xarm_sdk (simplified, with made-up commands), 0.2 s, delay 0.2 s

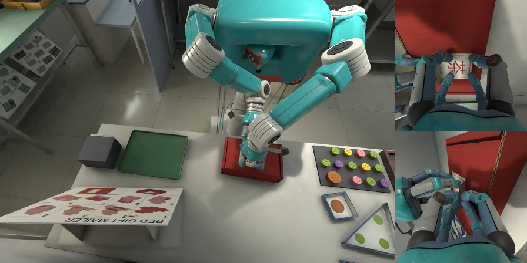R 466 -45 85, 86 -8 -50, -29 74 -61, 5, tips 0 -9 123, 9 0 123, 0 9 123, -9 0 123. L 523 -44 79, -1 0 -100, 78 63 -1, 41, tips 0 26 123, 28 0 123, 0 -28 123, -27 0 123. Base. Camera 815 -180 732, -52 -9 -85, -11 99 -4
right.set_servo_cartesian([466.1, -44.7, 85.4, -129.3, 37.6, -122.1])
right.set_gripper_position(34)
right.move_thumb(0.0, -9.3, 122.7)
right.move_index(9.0, 0.0, 123.0)
right.move_middle(0.0, 9.2, 123.0)
right.move_ring(-9.4, 0.0, 123.1)
left.set_servo_cartesian([523.3, -44.2, 78.7, -179.6, -0.3, 129.2])
left.set_gripper_position(279)
left.move_thumb(0.0, 26.4, 123.2)
left.move_index(27.8, 0.0, 123.4)
left.move_middle(0.0, -28.4, 123.4)
left.move_ring(-26.7, 0.0, 123.1)
base.move(0.0, 0.0, 0.0)

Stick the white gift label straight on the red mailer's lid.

right.set_servo_cartesian([465.7, -45.3, 86.0, -129.2, 37.5, -122.0])
right.set_gripper_position(146)
right.move_thumb(0.0, -17.3, 122.7)
right.move_index(19.7, 0.0, 122.9)
right.move_middle(0.0, 17.5, 123.0)
right.move_ring(-17.2, 0.0, 123.0)
left.set_servo_cartesian([522.6, -44.0, 75.5, -179.8, -0.4, 129.1])
left.set_gripper_position(290)
left.move_index(29.9, 0.0, 124.1)
left.move_middle(0.0, -29.9, 124.5)
left.move_ring(-26.3, 0.0, 123.2)
